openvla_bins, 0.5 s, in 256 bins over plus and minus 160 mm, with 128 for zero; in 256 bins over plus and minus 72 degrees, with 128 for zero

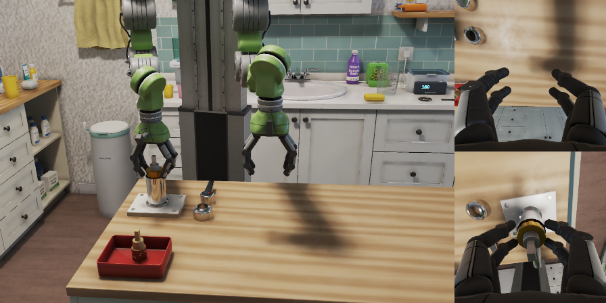R -206 55 1303, 2 93 36, -97 -7 23, 47, tips 19 -31 147, 18 31 146, -18 31 147, -18 -31 146. L 104 39 1136, 2 93 36, 99 2 -11, 70, tips 19 43 147, 18 -43 147, -18 -43 147, -18 43 146. Base. Camera 633, -2 -93 -36

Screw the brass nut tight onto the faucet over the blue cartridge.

128 128 128 127 40 94 76 128 132 128 128 124 128 128 124 128 128 131 128 128 128 128 128 128 128 142 128 128 128 128 128 128 128 128 128 128 128 128 128 128 128
